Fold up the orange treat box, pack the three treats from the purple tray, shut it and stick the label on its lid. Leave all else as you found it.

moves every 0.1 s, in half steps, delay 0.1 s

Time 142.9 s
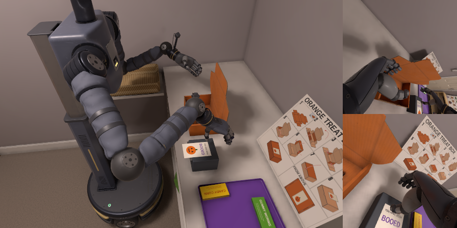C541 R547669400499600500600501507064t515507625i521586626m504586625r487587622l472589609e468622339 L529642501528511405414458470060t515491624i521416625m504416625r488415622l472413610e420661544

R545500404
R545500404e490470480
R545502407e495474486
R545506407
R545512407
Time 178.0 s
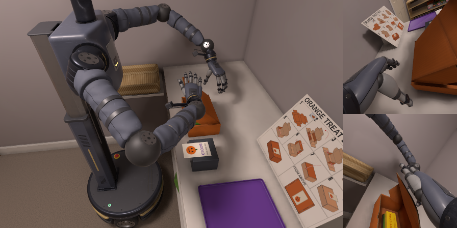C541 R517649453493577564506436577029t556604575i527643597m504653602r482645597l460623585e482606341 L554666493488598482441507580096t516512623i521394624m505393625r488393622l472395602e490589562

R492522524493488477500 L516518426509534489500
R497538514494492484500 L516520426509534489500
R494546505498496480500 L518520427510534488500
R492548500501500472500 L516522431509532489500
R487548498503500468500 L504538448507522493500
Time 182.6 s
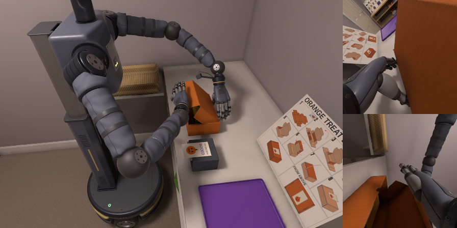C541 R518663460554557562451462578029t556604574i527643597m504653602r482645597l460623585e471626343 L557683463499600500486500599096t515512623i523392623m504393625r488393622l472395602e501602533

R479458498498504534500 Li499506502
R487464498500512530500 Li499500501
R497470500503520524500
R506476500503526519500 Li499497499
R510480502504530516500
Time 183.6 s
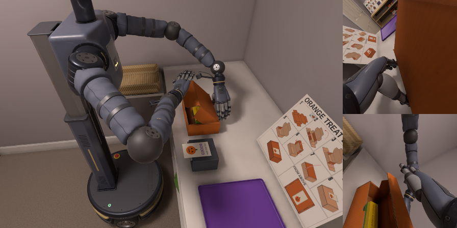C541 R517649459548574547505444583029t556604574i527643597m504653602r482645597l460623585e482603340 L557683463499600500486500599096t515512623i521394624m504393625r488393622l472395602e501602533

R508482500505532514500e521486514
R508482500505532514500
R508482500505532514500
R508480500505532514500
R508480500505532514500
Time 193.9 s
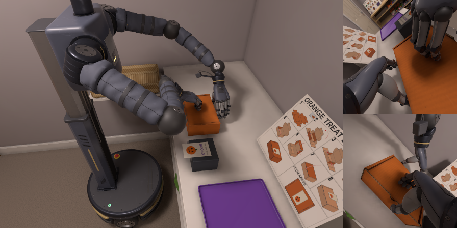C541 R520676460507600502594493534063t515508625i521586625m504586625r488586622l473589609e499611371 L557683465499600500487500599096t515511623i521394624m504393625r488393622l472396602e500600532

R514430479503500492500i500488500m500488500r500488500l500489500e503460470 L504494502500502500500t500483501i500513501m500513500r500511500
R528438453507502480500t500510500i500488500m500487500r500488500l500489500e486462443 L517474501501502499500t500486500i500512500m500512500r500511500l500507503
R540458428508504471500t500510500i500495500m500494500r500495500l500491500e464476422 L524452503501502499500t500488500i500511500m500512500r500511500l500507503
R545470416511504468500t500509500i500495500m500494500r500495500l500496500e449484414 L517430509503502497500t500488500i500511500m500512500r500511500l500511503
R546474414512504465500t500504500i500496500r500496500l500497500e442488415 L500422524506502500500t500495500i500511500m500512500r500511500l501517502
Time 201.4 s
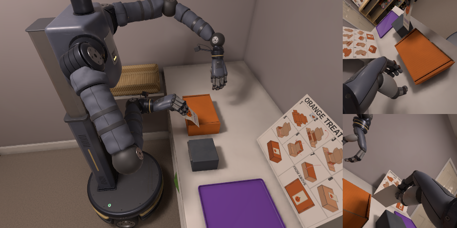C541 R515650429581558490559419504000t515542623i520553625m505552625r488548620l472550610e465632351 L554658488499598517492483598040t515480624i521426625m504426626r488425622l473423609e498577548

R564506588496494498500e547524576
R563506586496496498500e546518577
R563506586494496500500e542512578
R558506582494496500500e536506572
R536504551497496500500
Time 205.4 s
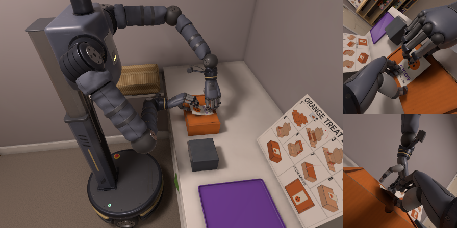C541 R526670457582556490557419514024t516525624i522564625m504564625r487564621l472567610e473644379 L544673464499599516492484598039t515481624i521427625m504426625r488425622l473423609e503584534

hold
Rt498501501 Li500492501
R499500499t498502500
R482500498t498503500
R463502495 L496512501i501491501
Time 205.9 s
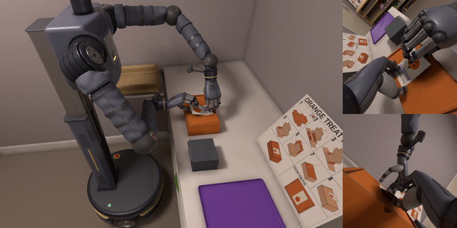C541 R526670457582556490557419514024t516525625i521564625m504564625r487565621l472567610e473644379 L544673464499599516492484598039t515481624i521427625m504425625r488425622l473423609e503584534

R445500496t498502499 L486498502i500491501m499496502
R441496489 L471486504
R460478456t499501499e489488456 L459494500503498500500i499497500
R485462419t501501500e498464421 L453506496i500505499m500502499
R499456401e496452404 L469516496i500507499m500503498
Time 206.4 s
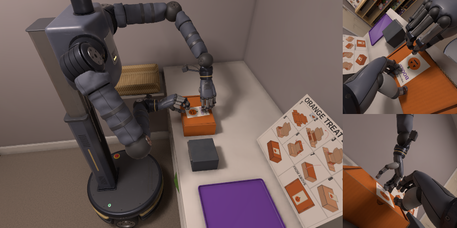C541 R515667450582556490557419514021t514528624i521564625m504564625r487565621l472567610e468645374 L537672464499599517492483598045t515481624i521419626m504422627r488425622l473423609e503579536

R501456397e489446402 L489516497m500503498
R499456401e483438404 L490502501i500503500m500501500
R499458409e478436414 L481488503
R498474445 L465486500i500501500
R499490482 L448496496
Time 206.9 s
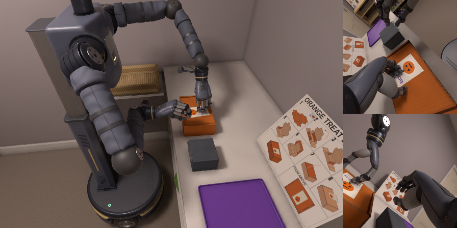C541 R515655424582556490557419514020t515529624i521564625m504564625r487565621l472567610e465629348 L532672463499599517491483598040t515481624i521426625m504425626r488425622l473423609e502577537

L459512497
L482520501i500499500
L496506501
R500502500 L498482507i500499500
L496454517
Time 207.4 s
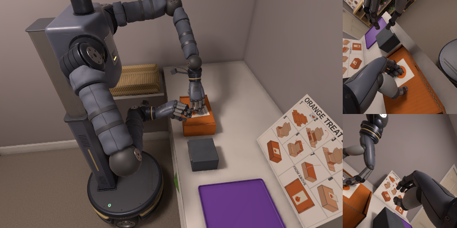C541 R515655423582556490557419514020t515529624i521564625m504564625r487565621l472567610e464627346 L524673463499598517492483598040t515481624i521426625m504426626r488425622l473423609e503573536

L493436531
L485440555
L477454578
L473462589
L473464592
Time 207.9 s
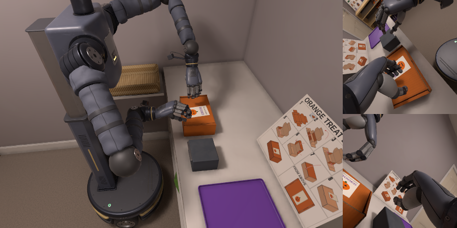C541 R514655423582556490557419514020t515529624i521564625m504564625r487565621l472567610e464627346 L520659477499599517491483598040t515481624i521426625m504426626r488425622l473423609e496562549

L472464591
L472464591
L472466591e419516593
L475468585e417536587
L485482555e445528553
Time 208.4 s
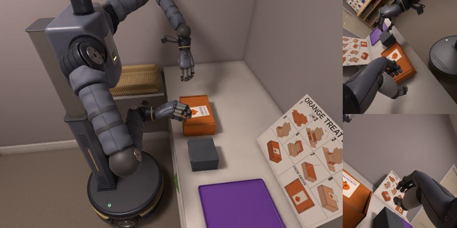C541 R514655423582556490557419514020t515529624i521564625m504564625r487565621l472567610e464627346 L513649501499599517491483598040t515481624i521426625m504426626r488425622l473423609e478560573

L493494520
hold
L503500494
hold
hold
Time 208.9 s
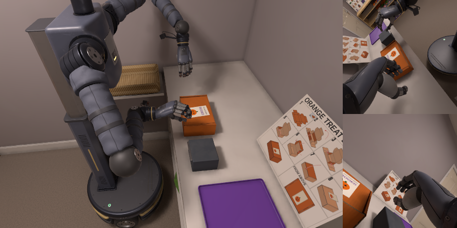C541 R515655423582556490557419514020t515529624i521564625m504564625r487565621l472567610e464627346 L512648506499598517492483598040t515481624i521426625m504426626r488425622l473423609e471564580

hold
L500500503
hold
hold
hold
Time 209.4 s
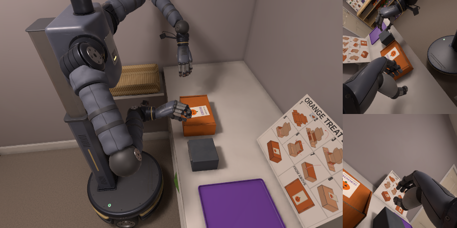C541 R515655423582556490557419514020t515529624i521564625m504564625r487565621l472567610e464627346 L511648506499598517492483598040t515481624i521426625m504426626r488425622l473423609e471564580

hold
R501484489t500491500i500509500m500509500r500509500l500509500 L508516458
R501468475t500483500i500518500m500518500r500515501l500515500 L517532414500502500500
R504462466t500482500i500519500m500518500r501514501l500515500 L519540396
R505462463i500512500m500512500r500512500l501509499 L519538396500502500500
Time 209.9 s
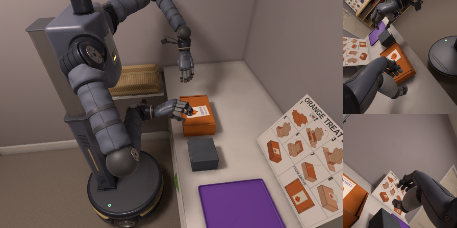C541 R514650420582556490557419515043t515518624i521576625m504576625r487576622l472578610e464625343 L514652495499598517492483598040t515481624i521426625m504426626r488425622l473423609e479564574

R501462469500500500500l501506499 L519538399
R500464476 L519538405499502499500e562516408
R499476484l500503500 L515542410499502499500
L514546420
R501500499 L510550442499502499500
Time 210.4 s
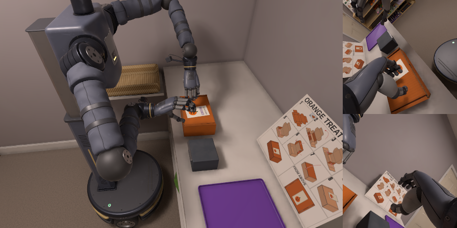C541 R515642413582556490557419514060t515509624i521584625m504584625r487584622l473587609e461616335 L519663469499598518494482598040t515481624i521426625m504426626r488425622l473423609e497569550

L504552466
L501546486
L499532499
L501510501
L500494503
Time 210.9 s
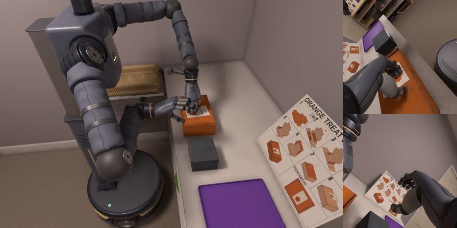C541 R515642413582556490557419514060t515509624i521584625m504584625r487585622l473587609e461616335 L520674462499599517495483598039t515481624i521426625m504427625r488425622l473423609e502577540

L500468503
L501442510
L501434534
L500440559
L503446581
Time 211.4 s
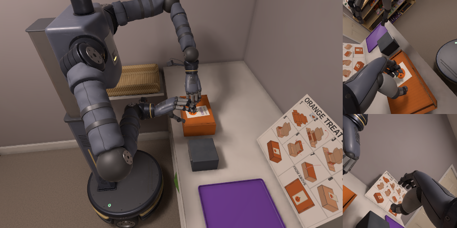C541 R515643413582556490557419514060t515509624i521584625m504584625r487585622l473587609e461616335 L520664465500599517495483598040t515481624i521426625m504426626r488425622l473423609e500571545

L506450592
L505452598
L504452596
L504452594
L503456589
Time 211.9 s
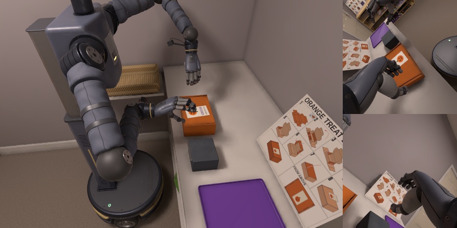C541 R515642413582556490557419514060t515509624i521584625m504584625r487585622l473587609e461616335 L521649492500599517495483598040t515481624i521426625m504426626r488425622l473423609e486566567

L502472555
L501490518
hold
hold
hold
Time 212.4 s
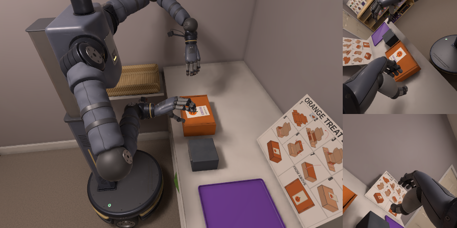C541 R515642413582556490557419514060t515509624i521584625m504584625r487585622l473587609e461616335 L521644502499599517495483598040t515481624i521426625m504426626r488425622l473423609e477565575

hold
hold
hold
hold
hold
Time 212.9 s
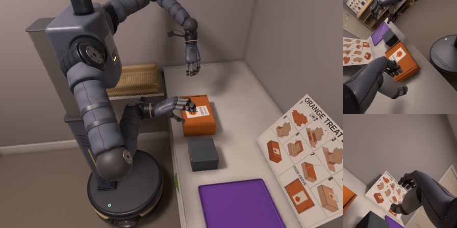C541 R515642413582556490557419514060t515509624i521584625m504584625r487585622l473587609e461616335 L521644502499599517495483598040t515481624i521426625m504426626r488425622l473423609e477565575

hold
hold
hold
hold
hold
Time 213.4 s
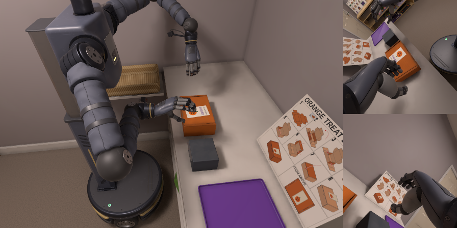C541 R515642413582556490557419514060t515509624i521584625m504584625r487585622l473587609e461616335 L521644502499599517495483598040t515481624i521426625m504426626r488425622l473423609e477565575

hold
L500500500
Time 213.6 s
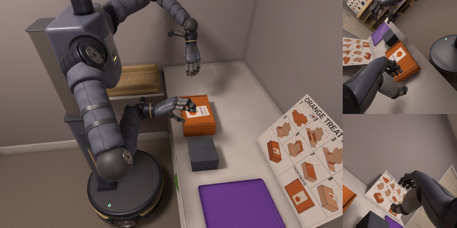C541 R515642413582556490557419514060t515509624i521584625m504584625r487585622l473587609e461616335 L521644502499599517495483598040t515481624i521426625m504426626r488425622l473423609e477565575

done
